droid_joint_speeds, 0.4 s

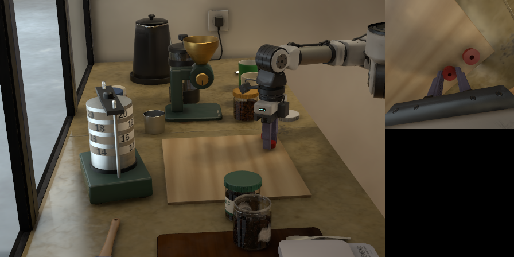R joints 101 84 -88 141 88 -95 -115, 502 -152 26, 0 0 -100, -42 -91 0, 29. Torso joints 670. Base. Camera 593 1332 620, 7 -93 -35, -100 -7 -2

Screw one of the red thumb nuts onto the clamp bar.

[-0.01, 0.02, 0.06, 0.00, 0.06, -0.02, 0.01, 1.00, 0.000, 0.000, 0.000, 0.000]
